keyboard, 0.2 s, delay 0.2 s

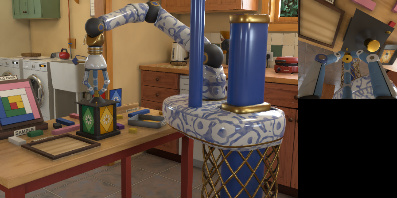R -211 238 1422, -1 100 5, 76 -3 65, 20, tips 0 -17 146, 15 9 146, -16 9 146. Base. Camera 441, 0 19 98, 100 0 0

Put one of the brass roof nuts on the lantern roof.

> a1 f10 w1 x15
